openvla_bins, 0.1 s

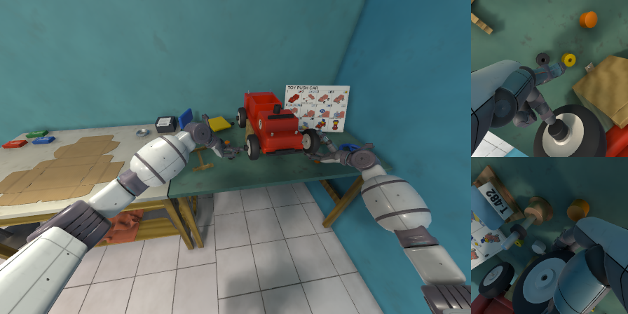R 410 -79 834, -59 -69 42, -3 54 84, 119, tips 22 -15 151, 30 133 152, 6 132 154. L 28 -43 789, 96 2 29, 25 -57 -78, 0, tips 81 -107 104, 24 -71 157, 8 -54 93. Base. Head -9 41. Camera 1413, 0 -75 -66

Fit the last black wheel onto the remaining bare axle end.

127 129 127 126 128 128 241 128 128 128 128 128 128 128 128 128 130 128 128 130 129 129 0 126 129 128 128 128 128 128 128 128 128 128 128 128 128
